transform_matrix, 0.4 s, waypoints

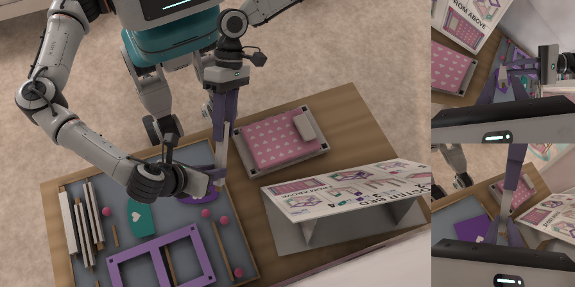R 559 -82 127, -12 62 -77, 74 57 35, 21. L 496 -37 188, 61 -35 -71, 28 -74 61, 38. Base. Camera 823 -191 963, -37 15 -92, 41 91 -1
right matrix: -0.664 0.739 -0.116 0.559 0.530 0.574 0.624 -0.082 0.528 0.352 -0.773 0.127; gripper: 0.021
left matrix: 0.742 0.280 0.609 0.496 0.571 -0.740 -0.355 -0.037 0.351 0.611 -0.709 0.188; gripper: 0.038
base: 0.000 0.000 0.000

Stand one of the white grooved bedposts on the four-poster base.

right matrix: -0.663 0.739 -0.117 0.559 0.530 0.574 0.624 -0.082 0.528 0.352 -0.772 0.127; gripper: 0.000
left matrix: 0.743 0.277 0.609 0.495 0.567 -0.744 -0.354 -0.037 0.355 0.608 -0.710 0.189; gripper: 0.000
base: 0.001 0.000 0.000
